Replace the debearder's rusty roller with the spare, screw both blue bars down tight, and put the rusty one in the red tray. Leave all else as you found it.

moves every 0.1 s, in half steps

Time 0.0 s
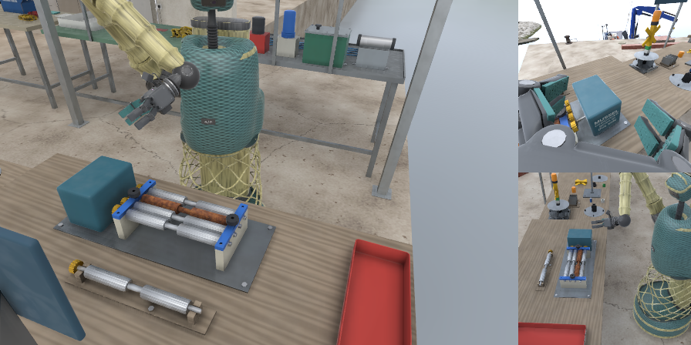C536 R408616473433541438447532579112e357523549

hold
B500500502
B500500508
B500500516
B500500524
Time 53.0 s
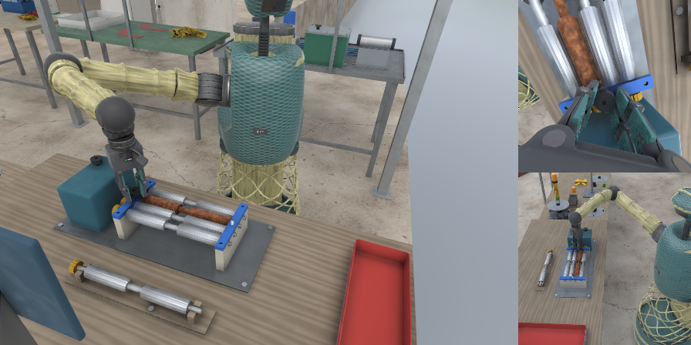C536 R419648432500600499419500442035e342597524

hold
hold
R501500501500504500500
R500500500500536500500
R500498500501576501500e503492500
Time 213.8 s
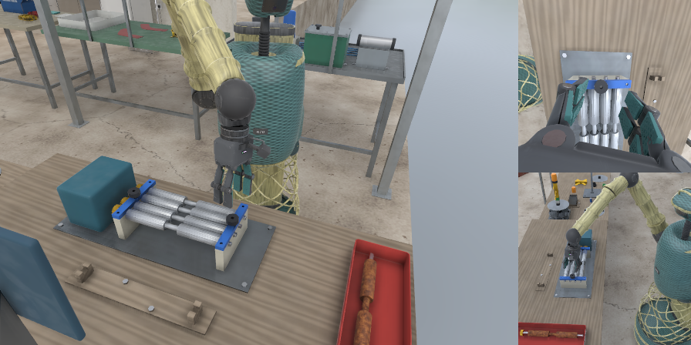C536 R489625409498598482449483415067e442522514

R501400516459420524500e467454595
R504416516462428527500e472464582
R502448509475454520500e483478553
R500480503490482509500
R500500497
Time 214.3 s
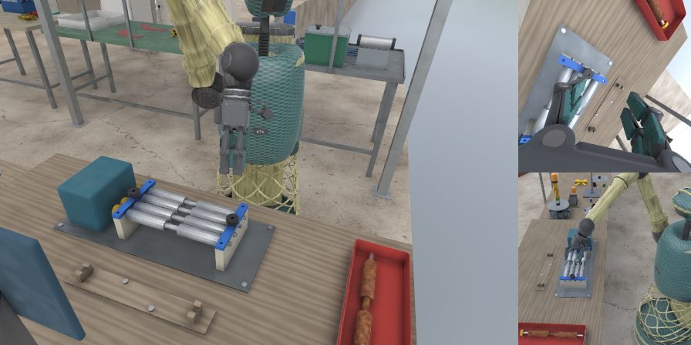C536 R489610411495591458495458410070e436513531

hold
hold
hold
hold
hold
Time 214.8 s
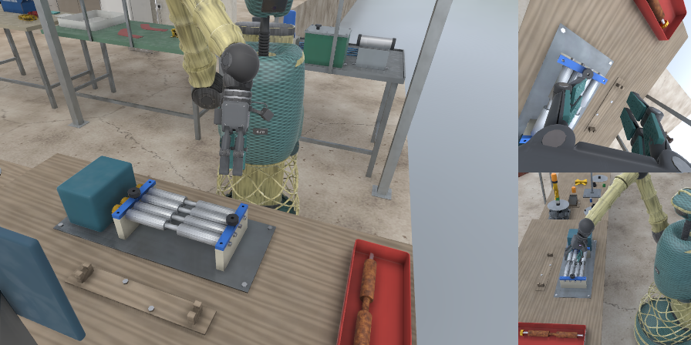C536 R489610411495591458494458409070e436513531

hold
hold
hold
hold
hold
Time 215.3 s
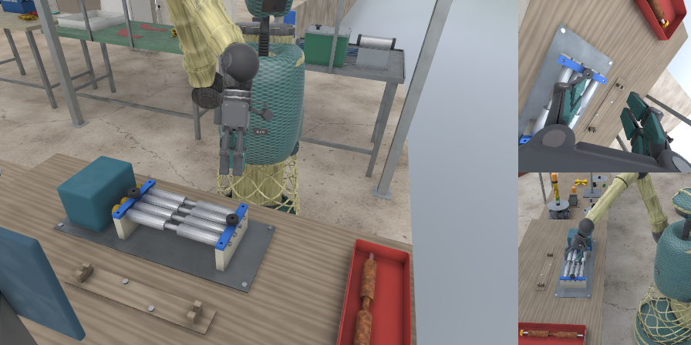C536 R489610411495591458494458409070e436513531

done
